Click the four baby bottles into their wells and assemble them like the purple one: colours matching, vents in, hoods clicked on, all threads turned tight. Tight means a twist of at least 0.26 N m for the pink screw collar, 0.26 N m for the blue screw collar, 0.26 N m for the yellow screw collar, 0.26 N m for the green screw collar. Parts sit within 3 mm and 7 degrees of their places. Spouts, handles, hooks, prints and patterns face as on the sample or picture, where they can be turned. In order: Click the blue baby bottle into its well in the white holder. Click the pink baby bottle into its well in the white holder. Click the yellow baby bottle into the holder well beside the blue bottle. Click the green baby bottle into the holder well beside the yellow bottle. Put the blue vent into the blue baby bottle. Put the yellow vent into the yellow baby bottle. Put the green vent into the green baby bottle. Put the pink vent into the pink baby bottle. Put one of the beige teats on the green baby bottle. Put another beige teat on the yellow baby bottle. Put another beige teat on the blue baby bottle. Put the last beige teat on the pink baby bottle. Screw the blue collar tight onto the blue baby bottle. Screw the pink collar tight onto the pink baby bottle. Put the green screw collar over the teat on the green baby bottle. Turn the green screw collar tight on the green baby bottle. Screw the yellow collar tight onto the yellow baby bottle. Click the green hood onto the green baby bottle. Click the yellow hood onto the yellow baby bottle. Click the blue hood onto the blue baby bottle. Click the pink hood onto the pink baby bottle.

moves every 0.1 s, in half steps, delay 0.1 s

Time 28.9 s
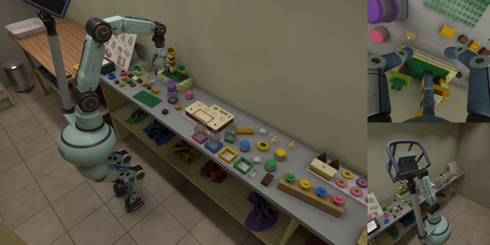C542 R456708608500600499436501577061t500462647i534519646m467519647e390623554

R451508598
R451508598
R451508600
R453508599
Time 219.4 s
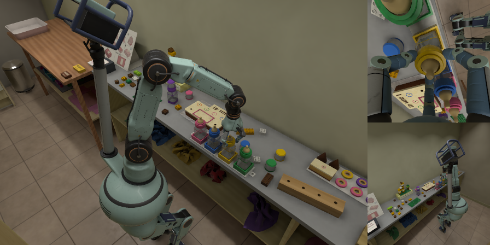C542 R547724458499600499402500519048t500471646i530517646m473517646e472618450

R498504499500594500500
R497504500500604500500
R499504502500606500500
R499504502500606500500
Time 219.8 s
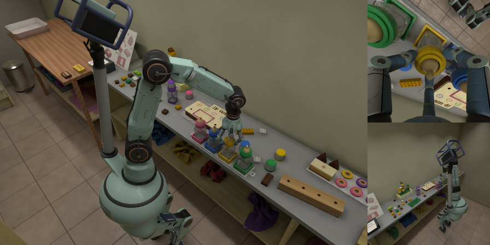C542 R546724457500600500431500573048t500470646i530516646m473517646e471618450

R499504502499604502500i483493494m514491494
R499504502499606502500
R499504502500606500500
R499504502498604499500
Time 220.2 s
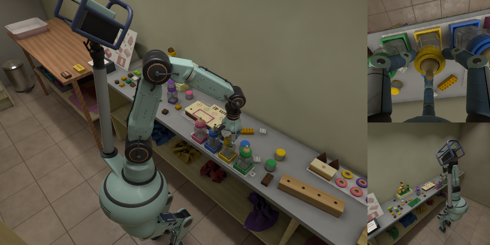C542 R546724457499600499504501600048t500469646i530516646m473516646e471618450

R500504503500606500500
R500504503500606500500
R502504501500606500500
R502504501500604500500
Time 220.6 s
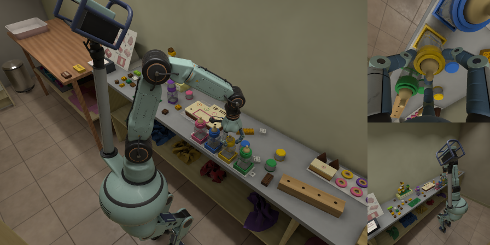C542 R546724457499600499567501574048t500469646i529516645m472515646e471618450

R503504503500606500500
R503504503498606499500
R503504503498606499500i485493496
R503504503500604500500
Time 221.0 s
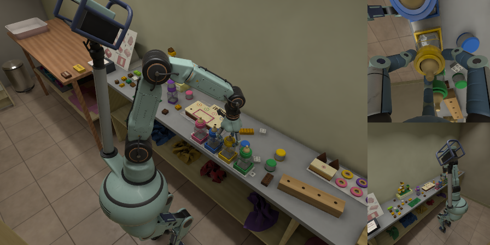C542 R546724457499600499600501495048t500469646i529516645m472515646e471618450

R503504500500604500500
R503504500498606499500
R503504500498606499500
R503504500498604499500
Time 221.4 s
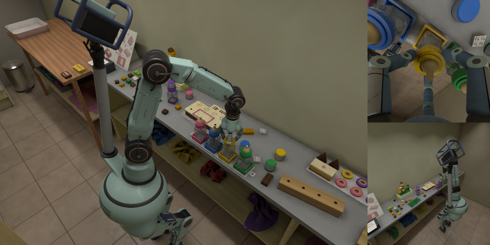C542 R546725457499600500567500425048t500469646i528517646m472515646e471618450

R503504500498604499500
R503504500498606499500
R503504497498604499500
R503504497500604500500i486491495m517492494
